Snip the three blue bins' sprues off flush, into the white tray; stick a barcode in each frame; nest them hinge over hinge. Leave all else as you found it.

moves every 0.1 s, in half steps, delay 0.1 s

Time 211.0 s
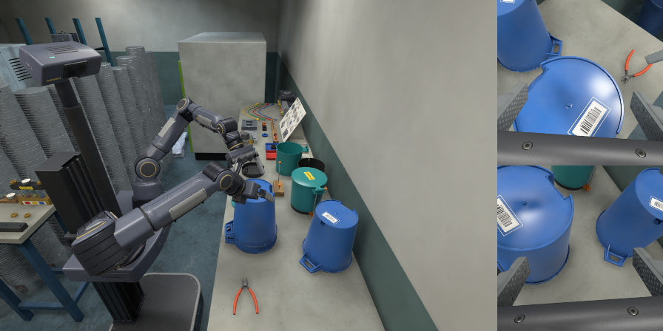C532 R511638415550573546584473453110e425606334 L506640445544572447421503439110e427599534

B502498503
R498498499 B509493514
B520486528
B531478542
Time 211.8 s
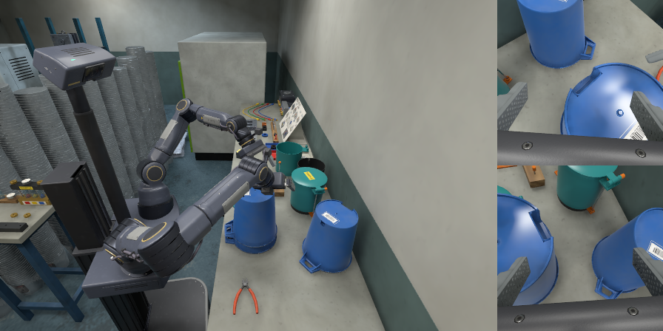C532 R536638432539573556592473472110e470606335 L525640462555572458436503423110e428599531

B552465573
B550466569
B543470560
B537474553
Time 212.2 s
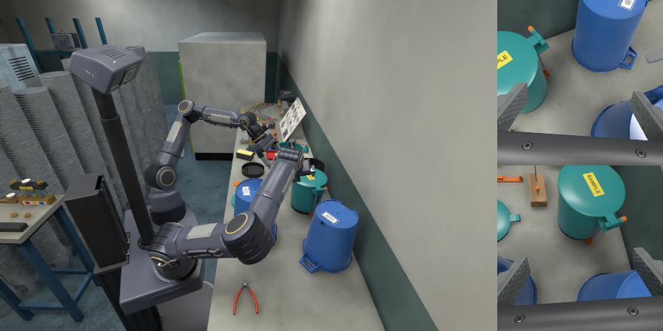C532 R556638454526573563596473492110e511606345 L539640480562572470454503411110e429599528

B527480540
B518487526
B508494512
hold
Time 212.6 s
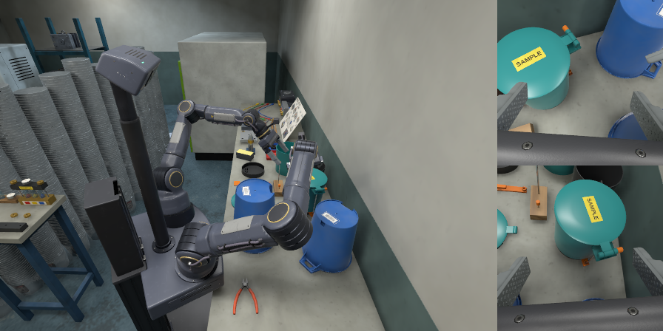C532 R562638464520573565596473500110e527605351 L543640489565572475461503408110e429599527

hold
hold
hold
hold
